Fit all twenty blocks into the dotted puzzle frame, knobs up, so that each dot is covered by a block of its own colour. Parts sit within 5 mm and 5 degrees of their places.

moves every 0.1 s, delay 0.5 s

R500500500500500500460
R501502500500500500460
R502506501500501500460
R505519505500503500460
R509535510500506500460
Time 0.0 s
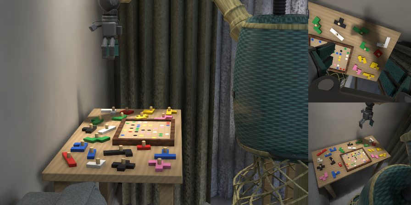C513 R456555707500600500506500600112e554454763

R513548515500509500468e495508507
R515557517500510500500e492511508
R515562517500509500500e487511504
R514563515500508500500e482512501
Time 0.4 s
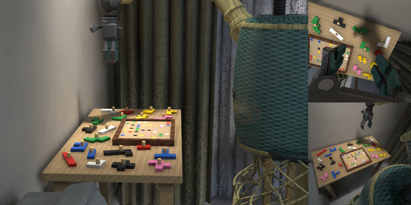C513 R457557708500600500507500600062e554454763

R510558510500506500500e479513498
R506550505500504501500e477513495
R503536502e481510495
R501519500e489506496
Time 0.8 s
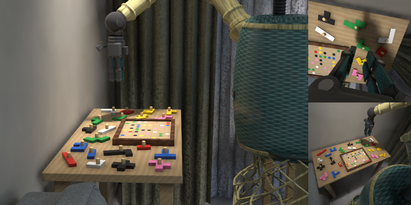C513 R462580715500600500520500598028e551457765

R501508500
hold
hold
hold
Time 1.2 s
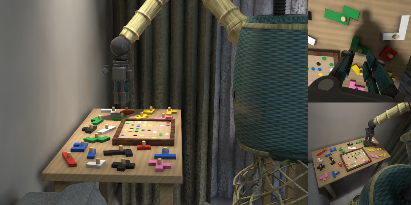C513 R466604719500600500528500596028e542463764

hold
hold
hold
hold
R499507499
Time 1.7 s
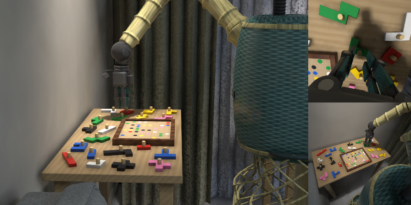C513 R466608719500600500528500596028e539465763

R499516500500500500495
R499520500
R500518500500500500497
R500512500e492506499
R500506500500500500480e496504501
Re499502501
hold
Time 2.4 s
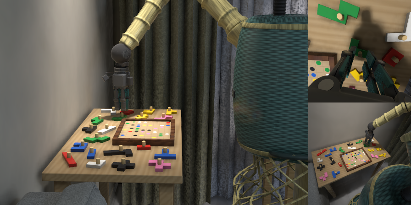C513 R466611719500600500528500596023e536466762

hold
R500499499
R501495499500497500500
R501488497500493500500
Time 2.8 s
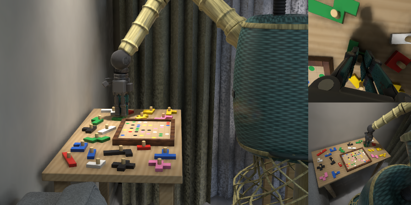C513 R466617719500600500528500596008e533469762

R502476494500483500500
R503468490500471500500e519499519
R503471487500463500500e516505523
R503480486500458500500e508511521
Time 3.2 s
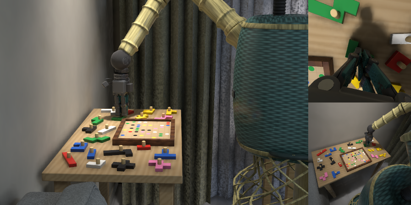C513 R466617719500600500528500596005e533469762

R503490485501455500500e501514518
R504497484500455500500e497517515
R504500484500456500500e495517513
R504500485500456500500e495517512
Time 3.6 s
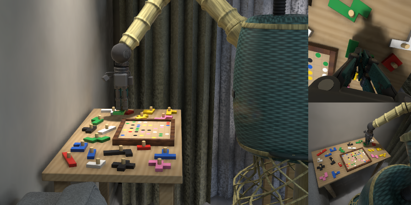C513 R467607716500600500502500600005e539468767

R504500485500455500500e494516510
R504500485500455500500e494516509
R504500484500456500500e493515507
R504500484500455500500e493514506
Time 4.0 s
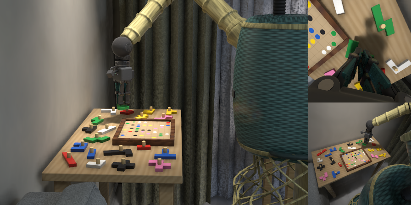C513 R468602710500600500439500580005e540473774

R504500485500455500500e493513505
R504500485499455500500e493513504
R504500485499455499500e492513503
R504500485500456500500e491513501
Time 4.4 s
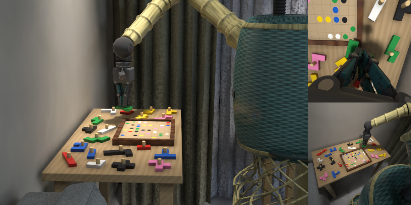C513 R470602703500600501403500523005e538480779

R504500484500456500500e491512501
R504500485500457500500e491511500
R503502487500461500500e492510499
R503504489500467500500e492510499
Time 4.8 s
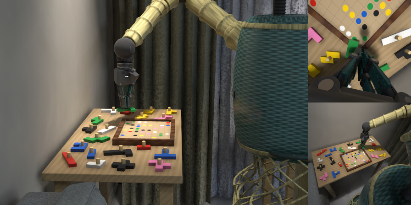C513 R472602696500600500411500455005e534486781

R502504492500478500500
R501502495499489500500
R500501498499496500500
R500500500
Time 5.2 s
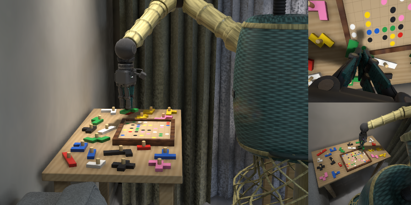C513 R473602690500600500458500409005e530491781

hold
hold
R501503500
R502508500
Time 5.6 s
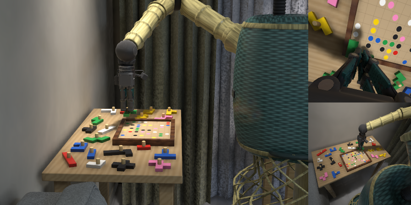C513 R474604686500600500492500400005e528494781

R501511500
R501511500
R501510499
R500508499
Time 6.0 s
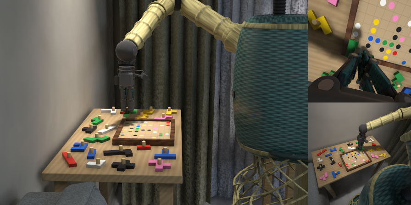C513 R474604686500600500493500400005e528494781

R500507500
R500506501
R499504501
R499503501
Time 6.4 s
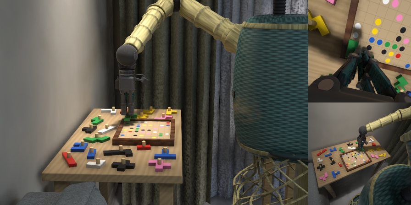C513 R475608687500600500493500400005e526495780

R499503500
R500502500
hold
hold
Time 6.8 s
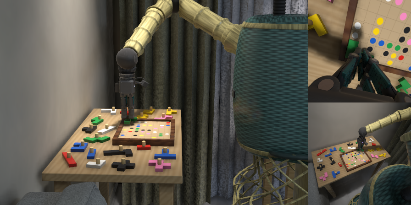C513 R474612687500600500493500400005e525496780

hold
R500500499500500500510
R500500499500500500507
hold
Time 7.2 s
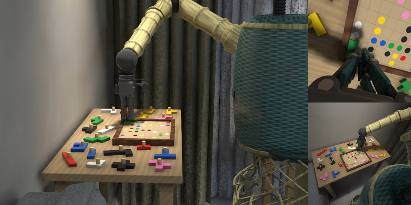C513 R474613687500600500493500400005e525497780

hold
R500497500e501501502
R500491500e503499502
R497487498e502496499
R492485493501499500500e498495494
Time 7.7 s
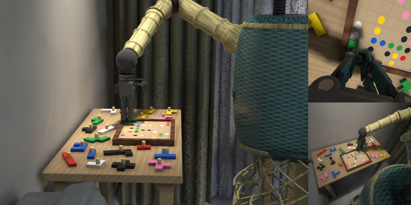C513 R474613687500600500493500400013e525497779

R482488485501498500515
R470495475500497500500
R465502471500496500500
R466507471500497500500e472509470
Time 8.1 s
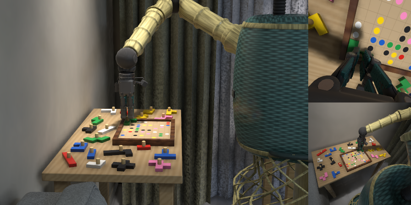C513 R474610687500600500493500400013e525497780

R473508477500498501500
R483506486500498501500
R493503494
R499501498
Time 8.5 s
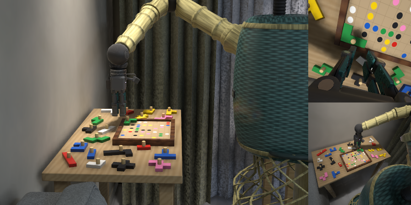C513 R464606679500600500497500400028e520495773

R500500500499500500500
R500500500
hold
hold
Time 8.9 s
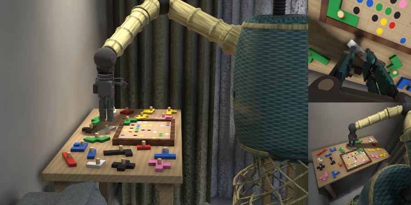C513 R454609671500600501500501400028e511498763

R501506500
R501512499500500500495
R501515499
R501513499500500500497
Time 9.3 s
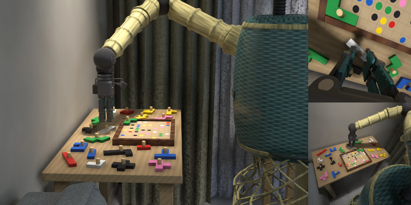C513 R454609670500600500500500400028e510499762

R501509500
R500505500500500500480
hold
hold
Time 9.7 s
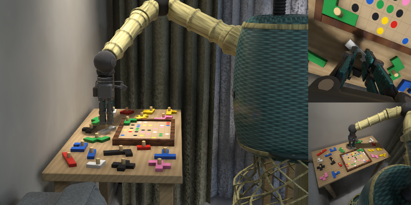C513 R454613670500600500500500400023e509500762

hold
hold
R500495500e501500502
R502488500500501500500e504496504
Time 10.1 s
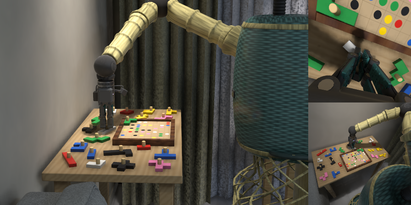C513 R454616670500600500500500400007e508501761

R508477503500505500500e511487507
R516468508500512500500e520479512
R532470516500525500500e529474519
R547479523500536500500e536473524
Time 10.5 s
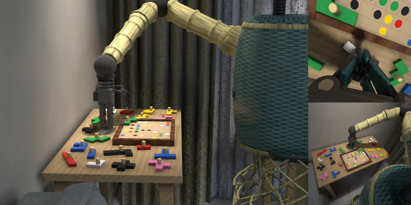C513 R454616670500600500500500400006e508501761

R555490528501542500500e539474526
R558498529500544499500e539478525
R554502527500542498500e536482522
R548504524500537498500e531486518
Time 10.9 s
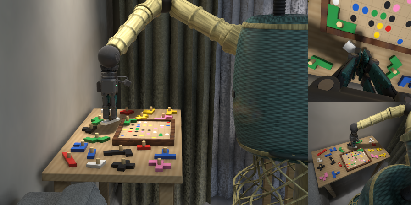C513 R459606673500600500486499401007e513496765

R533504516501525499500e520491511
R517503508501513499500
R506502503501506499500
hold
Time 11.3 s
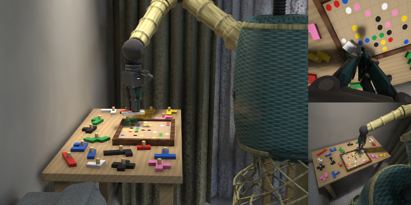C513 R483602685499600499430499429006e530485776

R501499500500500500500
hold
R500500500
R500504500500502500500
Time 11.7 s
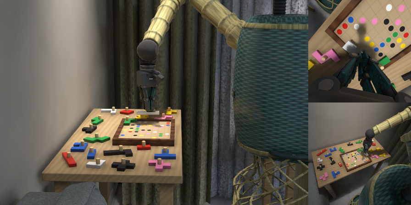C513 R495604691500600500411500455006e540481782

R500507500500503500500
R500510500500503500500
R500511500
R500510500
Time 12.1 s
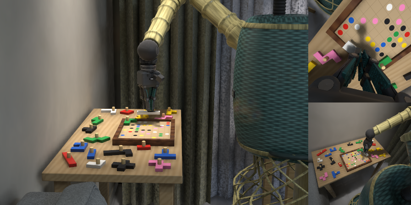C513 R496604691500600500410500455006e540480782

R500508500
R500506500
R500506499
R500505500
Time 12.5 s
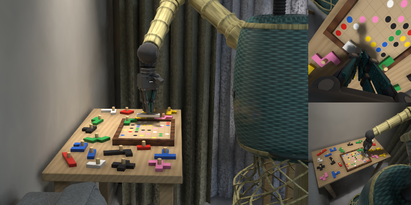C513 R496607691500600500409500459006e539481781

R499504501
R499503501
R500502500
Re499503502
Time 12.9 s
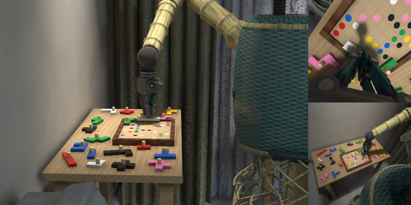C513 R496611691500600500409500459006e537482780

hold
hold
R500500500
hold
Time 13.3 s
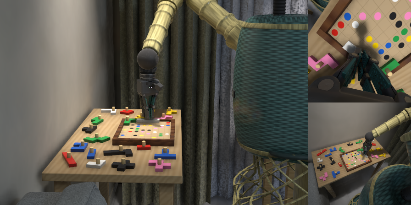C513 R495613692500600500409500459006e535483779

hold
hold
R500501500
hold
hold
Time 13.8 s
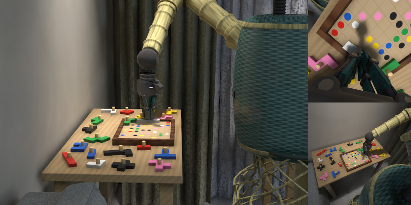C513 R495613692500600500409500459006e535484780

R500501500500500500510
R500501500500500500507
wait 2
R500497502
R498491505
R493487515
R485485532e526506525
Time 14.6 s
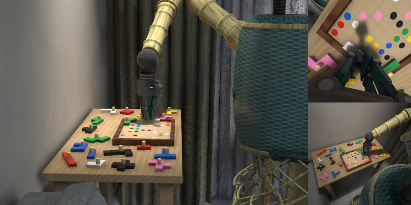C513 R495613692500600500409500459016e535484780

R477487547500500500515e531513533
R472494558e531519535
R470499563501499500500e528521532
R469501564e524521527
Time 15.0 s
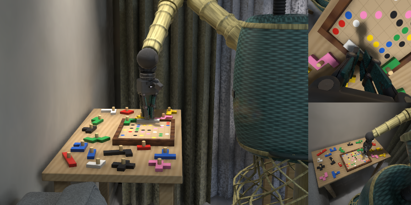C513 R495611693500600500409500459013e537483781

R471503560e519520522
R475507554e513518516
R480508541
R488506524501499500500
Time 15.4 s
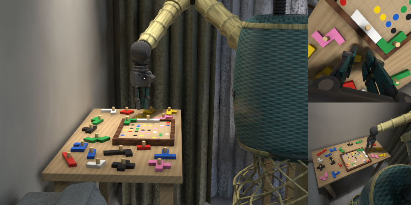C513 R486606712500600499409500459028e550488795

R494504511
hold
hold
hold
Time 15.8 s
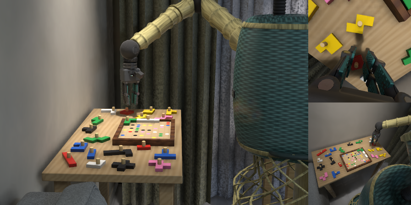C513 R473608738500600499409500458028e559498805

hold
hold
R500499499
hold
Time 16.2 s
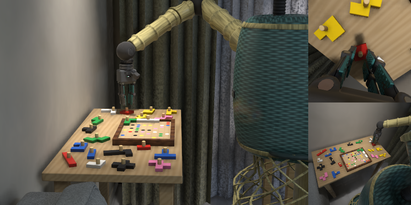C513 R470610745501600499410500457028e559500806

R500499498
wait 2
R500506500
R500513500500500500495
R500515500
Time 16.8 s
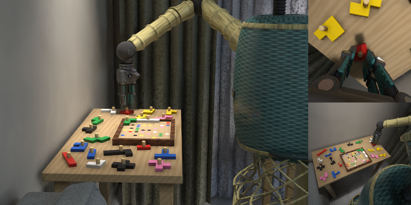C513 R470610745500600500410500457028e559500806

R500514499500500501497
R501510499e497506501
R501505500500500500480e499504501
R500501500e499502500
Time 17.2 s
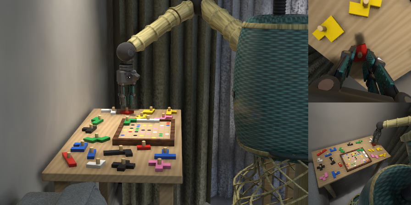C513 R470611745500600500410500457027e559500806

Re500502501
hold
R501499499
R503495496500499500500
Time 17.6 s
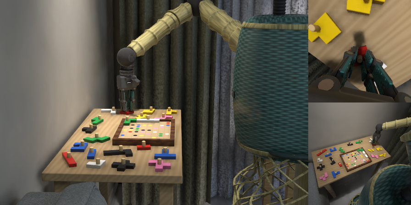C513 R470617745500600500410500457017e556502806

R506488490500498500500
R516475478501495500500
R526467464501491500500
R534470453500488500500e507483495
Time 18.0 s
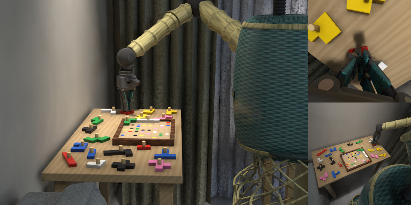C513 R470617745500600500410500457006e556502806

R539479447500487499500e500485492
R541490446500487499500e491484486
R541497444499486499500e485483482
R541499444499486499500e479483478
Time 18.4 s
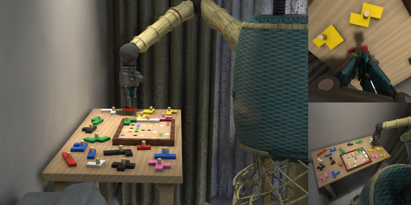C513 R475610738499600500412500452006e558499805

R541500445499486499500e476483474
R537503451499488499500e475485473
R531505459499490499500e476488474
R521504473499493499500e482493482
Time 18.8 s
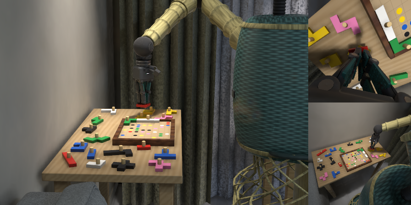C513 R492602715499600501423500436006e558491801

R511502485
R504502494499499500500
R501501498499499500500
hold
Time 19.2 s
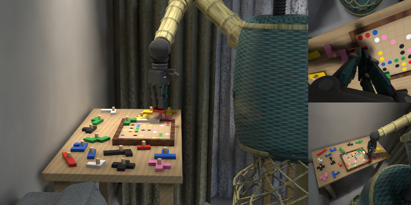C513 R509603693499600501437501422006e548483789

hold
R500504500500496500500
R500508500500493500500
R500511500500494500500
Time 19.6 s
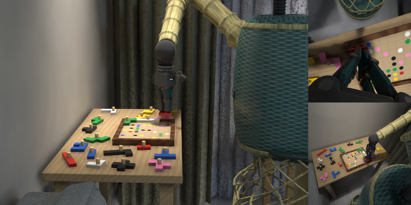C513 R513604687500600500441500419006e543480783

R500512500500497500500
R500511500
R500508500
R500506500
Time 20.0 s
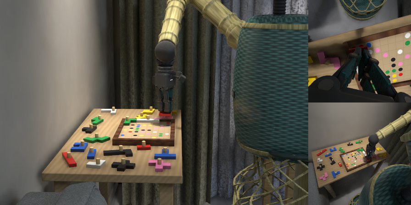C513 R513605687500600500445500417006e542481784

R500506500500499500500
R501505500
R501504501
R500503501e498504502
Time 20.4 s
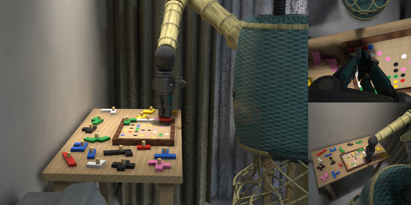C513 R513610687500600500448500415006e539483783

R500502500e498504501
Re499501500
hold
hold
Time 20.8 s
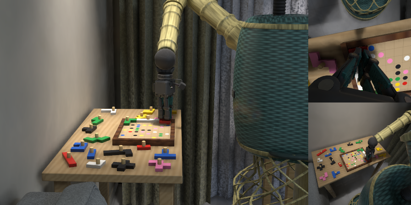C513 R513612688500600500449500414006e537484782

R500500500500500500510
R500500500500500500507
hold
hold
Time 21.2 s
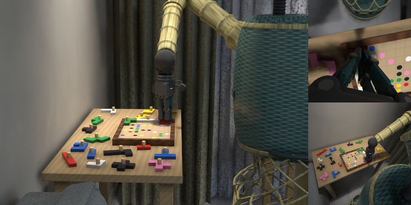C513 R513613688500600500449500414006e537485782

R500496499
R500491499
R500486497500499500500
R500484493500498500500
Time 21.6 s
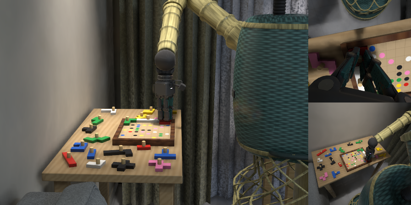C513 R513613688500600500449500414013e537485783

R499487481500496500515e493491486
R499494463500492500500e474491467
R498499446501488500500e459491448
R497500435500486500500e455492437
